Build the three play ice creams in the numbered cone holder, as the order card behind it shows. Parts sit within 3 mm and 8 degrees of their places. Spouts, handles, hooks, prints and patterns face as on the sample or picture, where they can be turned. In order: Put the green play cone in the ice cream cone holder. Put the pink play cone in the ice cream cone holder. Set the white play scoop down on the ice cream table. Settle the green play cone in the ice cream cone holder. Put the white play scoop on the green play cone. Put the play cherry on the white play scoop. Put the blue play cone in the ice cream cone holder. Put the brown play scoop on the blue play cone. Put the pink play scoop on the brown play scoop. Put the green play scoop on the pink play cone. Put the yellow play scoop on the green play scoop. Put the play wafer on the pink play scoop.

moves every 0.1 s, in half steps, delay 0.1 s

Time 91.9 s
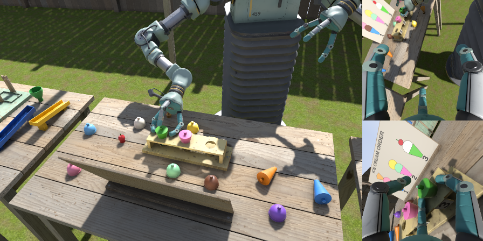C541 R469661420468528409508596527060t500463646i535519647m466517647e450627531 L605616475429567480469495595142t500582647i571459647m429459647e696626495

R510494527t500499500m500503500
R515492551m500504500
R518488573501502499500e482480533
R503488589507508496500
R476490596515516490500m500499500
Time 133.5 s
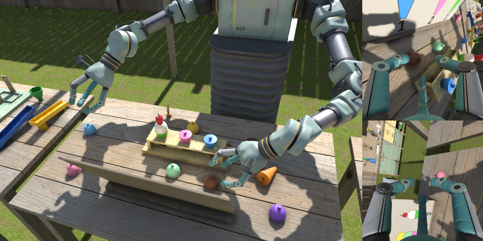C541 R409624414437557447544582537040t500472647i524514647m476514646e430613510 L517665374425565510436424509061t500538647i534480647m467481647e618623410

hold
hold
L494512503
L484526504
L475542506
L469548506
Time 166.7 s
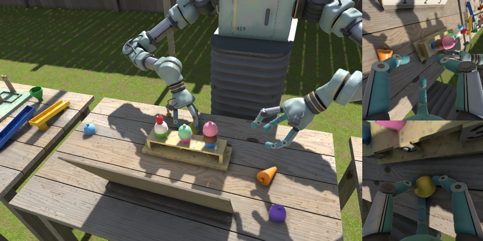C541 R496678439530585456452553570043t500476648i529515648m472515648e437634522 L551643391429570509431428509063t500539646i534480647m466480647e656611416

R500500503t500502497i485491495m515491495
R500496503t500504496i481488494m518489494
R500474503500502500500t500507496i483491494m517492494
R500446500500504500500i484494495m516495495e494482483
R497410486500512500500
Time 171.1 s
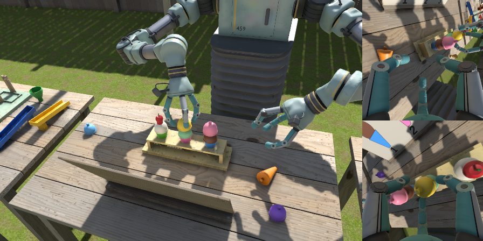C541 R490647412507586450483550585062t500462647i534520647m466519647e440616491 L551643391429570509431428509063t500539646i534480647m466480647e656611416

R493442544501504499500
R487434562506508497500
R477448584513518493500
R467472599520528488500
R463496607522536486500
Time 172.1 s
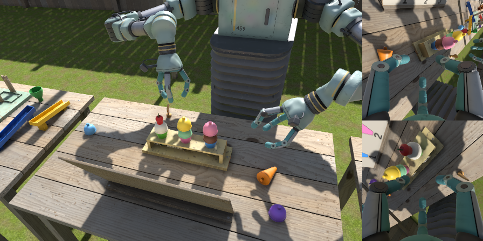C541 R480641442504594466518533593062t500461647i534520647m466519647e428601508 L551643391429570509431428509063t500539646i534480647m466480647e656611416

R469546587524544493500
R467552588524544493500
R467558588523542494500
R469560584521538495500
R477556561516528498500
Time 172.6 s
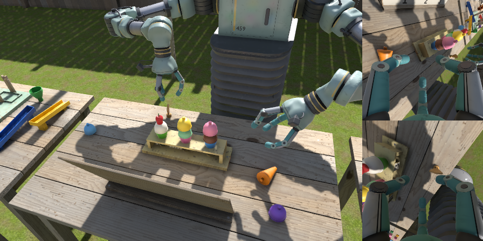C541 R473652461500598482548516586062t500461647i534520647m466519647e425600523 L551643391429570509431428509063t500539646i534480647m466480647e656611416

R486548537
R493532516504508501500
R497518506
hold
R501502501
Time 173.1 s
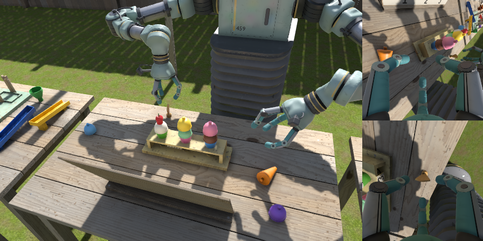C541 R470659465499599486555512583062t500461647i534520647m466519647e425602526 L551643391429570509431428509063t500539646i534480647m466480647e656611416

hold
hold
hold
R503510500t500505500i496498500m504498500
R501524499t500513500i490494500m511494500
R501540496i490494500
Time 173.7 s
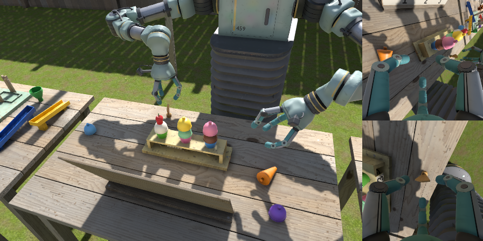C541 R470659465499599486555512583061t500461647i534520647m466519647e425603526 L551643391429570509431428509063t500539646i534480647m466480647e656611416

R501548496t500502499i498499499m502499499
R500548494t500505498i493496498m507496498
R501544496t500501500i499500500m501500500
R501536496t500506499i494497499m506497499
R501530496t500507499i493496498m507496498
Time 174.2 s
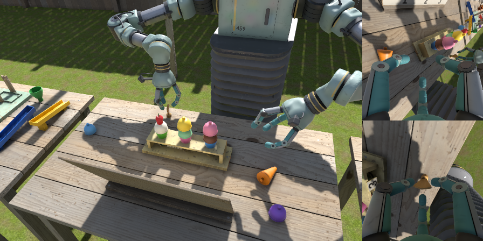C541 R471668464499599486555512583038t500473646i524514646m477513646e426607526 L551643391429570509431428509063t500539646i534480647m466480647e656611416

Rt500500501i499499501m500500501
Rt500501500i499499500m501499500
R501502501t500496501i503502502m497502502
Ri502501501m498501501
hold
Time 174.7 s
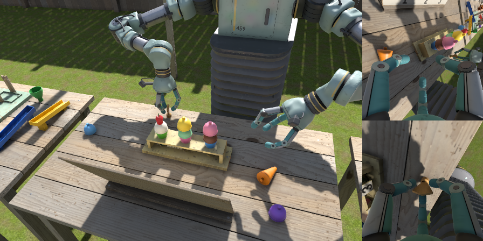C541 R471672463499599486554512583032t500476646i521512646m479512646e427610526 L551643391429570509431428509063t500539646i534480647m466480647e656611416

hold
Rt500504500i496498500m504498500
hold
Rt500504500i495497500m504497500
Rt500504500i496497500m504497500
Rt500504500i496497500m504497500
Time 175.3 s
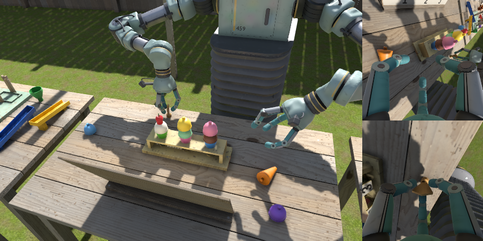C541 R471672463499599486554512583028t500478646i519511647m481511647e427610526 L551643391429570509431428509063t500539646i534480647m466480647e656611416

Rt500504500i495497500m505498500
Rt500504500i495498500m505498500
Rt500504500i495498500m505498500
Rt500504500i495497500m505497500
Rt500504500i495497500m505497500
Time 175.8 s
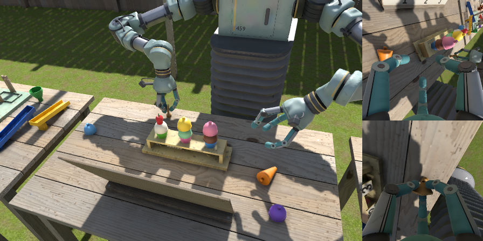C541 R471672463499599486554512583014t500484646i513508647m487508647e427610526 L551643391429570509431428509063t500539646i534480647m466480647e656611416

Rt500504501i495497500m505497500
Rt500505500i499500499m500500499
Rt500505500m500500499
Rt500507499
Rt500502499i496498499m505497498
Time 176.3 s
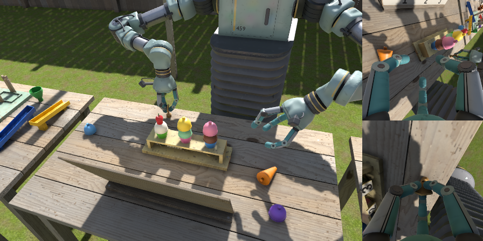C541 R471672463499599486554512583007t500489647i510505647m489507648e427610526 L551643391429570509431428509063t500539646i534480647m466480647e656611416

Rt500504497i492496496m510494495
Rt500506496i488493494m514491492
Rt500507496i488495494m514492492
R501484501t500507496i489497495
R503462500i490498495
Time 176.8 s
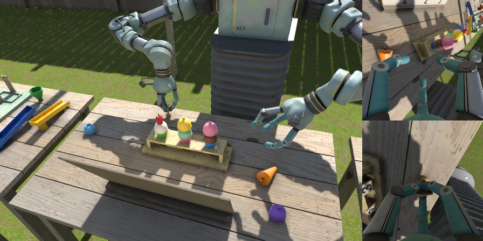C541 R471672463499599486555512583002t500491646i507502645m490506647e427610526 L551643391429570509431428509063t500539646i534480647m466480647e656611416

R511438486500490500500i490499495m512492493
R528420460503476500500
R543414436503462500500
R554420419503452500500
R557428416503448500500
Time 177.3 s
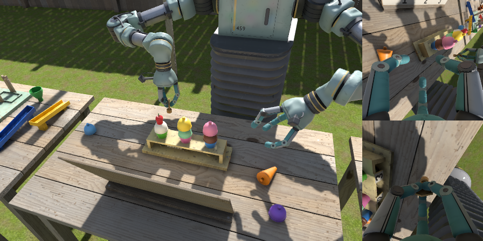C541 R474662459500599487547512588002t500492646i507502646m490506647e427606519 L551643391429570509431428509063t500539646i534480647m466480647e656611416

R558436417503446500500e533486386
R554440422501446501500
R554444424501448501500i490500496
R551446427500448500500
R551446427500448500500
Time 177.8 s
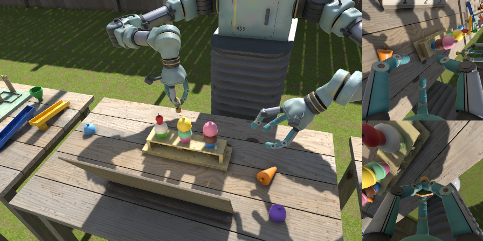C541 R484650443504599490513510599002t500492646i507502646m490506647e432602498 L551644391429570509431428509063t500539646i534480647m466480647e656611416

R549446427499446499500
R549446427499446499500
R550446426499446499500m513491492
R551444424499448499500
R553442423499448499500
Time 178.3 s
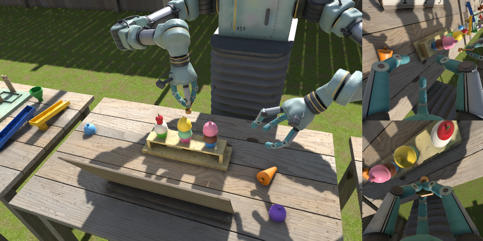C541 R494640428508599492477510597002t500492646i507503646m490506647e441597481 L551643391429570509431428509063t500539646i534480647m466480647e656611416

R554440419497448497500
R557438416496448499500i490501495
R558438414496450499500
R553450423496458499500
R540476444499470499500
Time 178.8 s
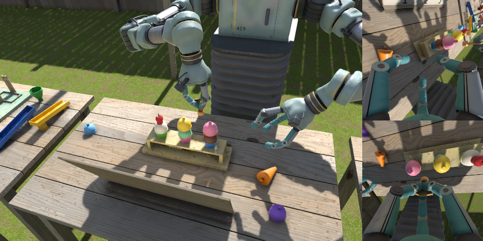C541 R505629412512599494445511583002t500492646i507503646m490506647e455592466 L551643391429570509431428509063t500539646i534480647m466480647e656611416

R525498466499484499500
R511508486t499505497i490501496
R501508496
hold
R500500503
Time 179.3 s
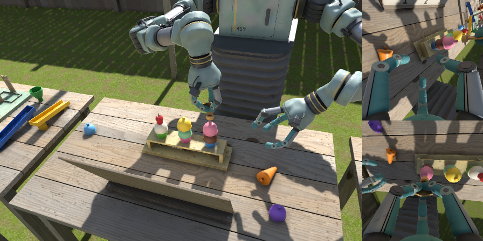C541 R511627404513599496435512575002t500492646i507503645m490506647e463591460 L551644391429570509431428509063t500539646i534480647m466480647e656611416

hold
hold
hold
Rt499506497m514490491
R496498504
hold
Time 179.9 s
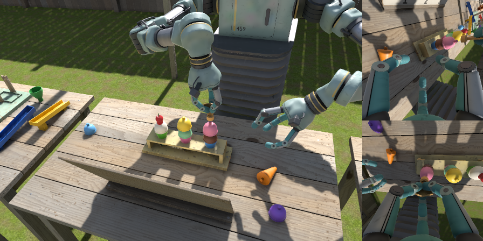C541 R511627404513599495435512575002t500492646i507503645m490506647e463592460 L551643391429570509431428509063t500539646i534480647m466480647e656611416

hold
hold
hold
R500500503506498500500t499505498i491501497
R500504500513498498500
R500508500516496498500
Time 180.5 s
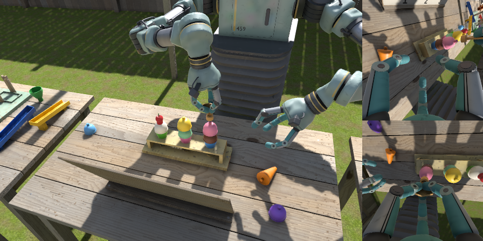C541 R510627404513599497435511575002t500491646i507503646m490506647e463592460 L551643391429570509431428509063t500539646i534480647m466480647e656611416

R500512500513498498500
R500516503508498500500
R500520503
R499522504
R499522504
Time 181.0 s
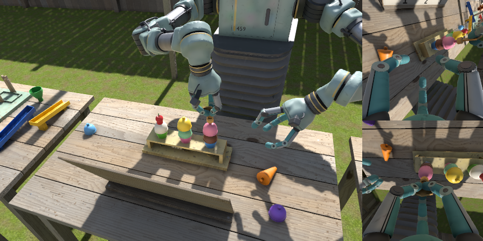C541 R511631404514599504434506575002t500491646i507503646m490506647e465592458 L551643391429570509431428509063t500539646i534480647m466480647e656611416

R500516503
hold
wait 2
Rt499504498i494500497m511493493
Rt500501499i498500499m504497498
Rt500499500i501500500m499500500
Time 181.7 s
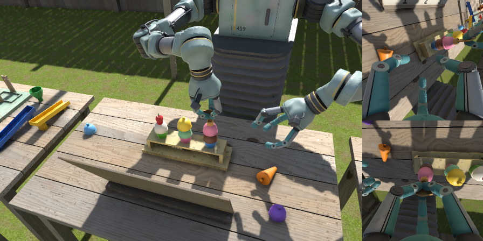C541 R511633404514599504434506575002t500491646i507503646m490506647e465594458 L551643391429570509431428509063t500539646i534480647m466480647e656611416

Rt500498500i502501500m498501500
Rt500497500i503503500m497502500
Rt500496500i504503500m497502500
Rt500488500i512508500m491506499
Rt500488501i511507501
Ri509506501m494504500
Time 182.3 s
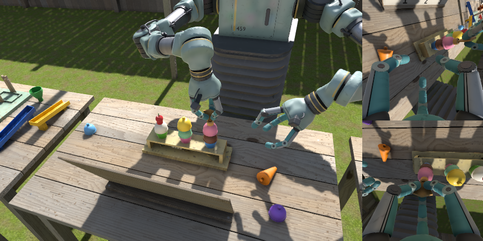C541 R511634403514599504434506575019t500482646i514507646m483510647e465594458 L551644391429570509431428509063t500539646i534480647m466480647e656611416

Rt500496500m498501500
R497494503
R494478503
R492458503
R490432510
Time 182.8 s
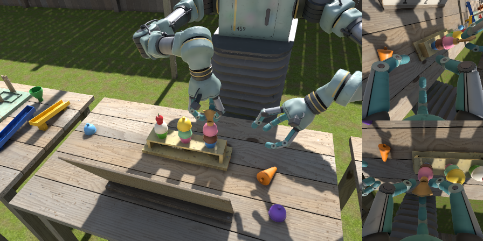C541 R511633403514599504434506575032t500476646i521511647m479512647e465594458 L551643391429570509431428509063t500539646i534480647m466480647e656611416

R489418523
R489424557e466448523
R491444595e444464543 Le494500497
R490464625e429476559
R493478639e423488567
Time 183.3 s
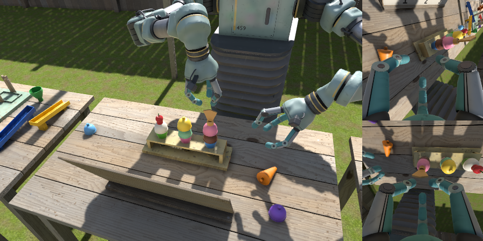C541 R509620409514599504434506575032t500476646i521512647m479512647e460584461 L551643391429570509431428509063t500539646i534480647m466480647e656610416

R493482639
R496480633
R496486610
R498492585
R498494551
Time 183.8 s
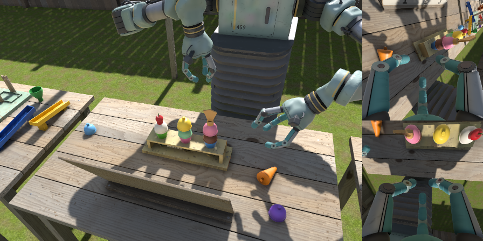C541 R507616435514599503434507575032t500476646i521512647m479512647e447580474 L551643391429570509431428509063t500539646i534480647m466480647e656610416

R499496527
hold
hold
hold
hold
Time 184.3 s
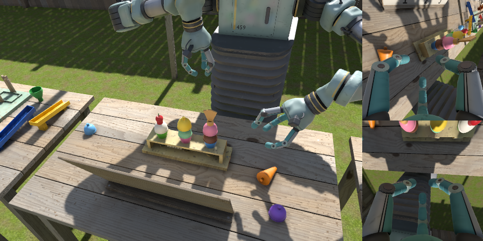C541 R507616441514599504434506575032t500476646i521512647m479512647e444579477 L551644391429570509431428509063t500539646i534480647m466480647e656610416

hold
hold
hold
hold
hold
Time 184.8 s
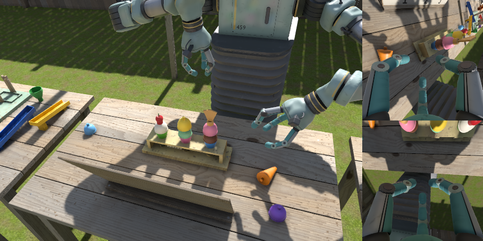C541 R507616441514599504434506575032t500476646i521512647m479512647e444579477 L551643391429570509431428509063t500539646i534480647m466480647e656610416

done
